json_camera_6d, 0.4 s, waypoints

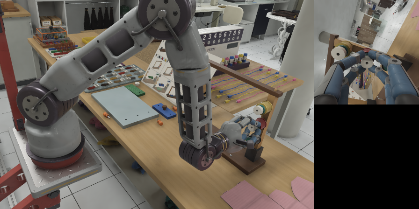R 311 75 833, 80 -23 55, 13 97 21, 5, tips 19 -10 147, 18 11 147, -18 10 147, -18 -10 146. Base. Camera 648, 8 -86 -51
{"arm": {"position": [0.311, 0.075, 0.833], "rotation": [0.581, 0.097, -0.808, 0.130, 0.969, 0.209], "gripper": 0.005, "thumb": [0.019, -0.010, 0.147], "index": [0.018, 0.011, 0.147], "middle": [-0.018, 0.010, 0.147], "ring": [-0.018, -0.010, 0.146]}, "base": [0.000, 0.000, 0.000]}

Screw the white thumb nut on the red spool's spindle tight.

{"arm": {"position": [0.310, 0.075, 0.832], "rotation": [0.577, 0.076, -0.813, 0.145, 0.970, 0.194], "gripper": 0.010, "thumb": [0.019, -0.014, 0.146], "index": [0.018, 0.015, 0.146], "middle": [-0.018, 0.014, 0.146], "ring": [-0.018, -0.015, 0.147]}, "base": [0.000, 0.000, 0.000]}
